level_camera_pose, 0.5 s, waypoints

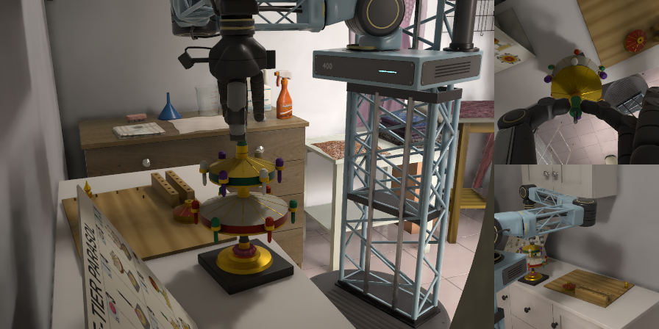R -17 213 850, 0 100 -1, 6 1 100, 15, tips 0 -22 158, 30 121 160, 0 16 160, -30 125 157. Base. Camera 1283, -1 30 95, 100 2 0
R496553463500600499506501600015t500500500i500500500m500500500r500500500 B500500500

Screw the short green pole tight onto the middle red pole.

R496553462500600499574501567000t500506498i500489509m500491496r500485512
